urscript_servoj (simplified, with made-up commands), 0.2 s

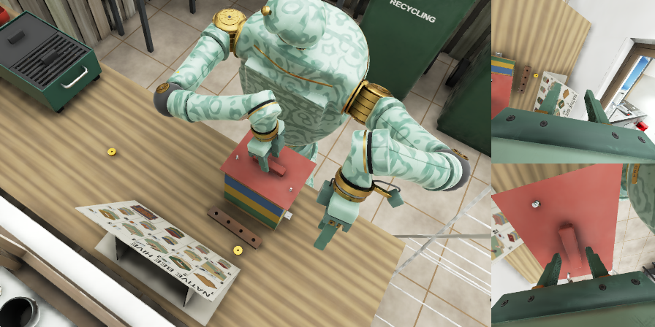R joints 100 2 -64 106 135 -127 -122, 377 86 275, 0 25 -97, -100 -1 0, 46. L joints 138 47 -84 88 -134 131 93, 560 294 468, 45 4 -89, 88 16 45, 46. Torso joints 227. Base. Camera 853 245 1175, -42 -21 -88, -55 83 7
right: servoj([1.7397, 0.0268, -1.1171, 1.8519, 2.3618, -2.2156, -2.1274])
right: rq_move(147)
left: servoj([2.4135, 0.8184, -1.4651, 1.5306, -2.3453, 2.2874, 1.6217])
left: rq_move(149)
set_torso([0.227])
set_base([0.000, 0.000, 0.0000])

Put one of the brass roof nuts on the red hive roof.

right: servoj([1.8323, 0.1434, -1.1095, 1.9098, 2.4915, -2.2058, -2.0689])
left: servoj([2.2922, 0.8263, -1.4221, 1.6114, -2.3063, 2.2350, 1.6907])
set_base([0.000, 0.000, 0.0003])
